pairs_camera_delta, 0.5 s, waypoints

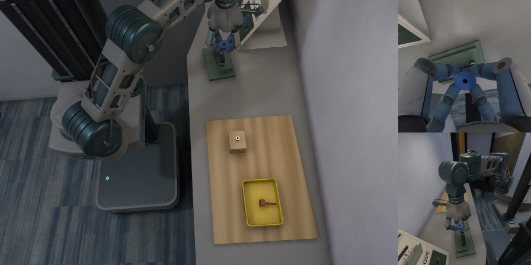R 83 -298 876, 6 41 91, -80 56 -20, 31, tips 0 -25 156, 26 0 157, 0 25 157, -24 0 157. Base. Camera 810, -6 -41 -91

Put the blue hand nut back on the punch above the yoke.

position x=-10 y=-13 z=+13 rotation rx=-0.6 ry=-4.8 rz=-10.4 grip=-15 thumb thumb_x=+0 thumb_y=+7 thumb_z=-3 index index_x=-13 index_y=+0 index_z=-5 middle middle_x=+0 middle_y=-12 middle_z=-5 ring ring_x=+13 ring_y=+0 ring_z=-6 | base forward=+0 left=+0 turn_left=+0.0
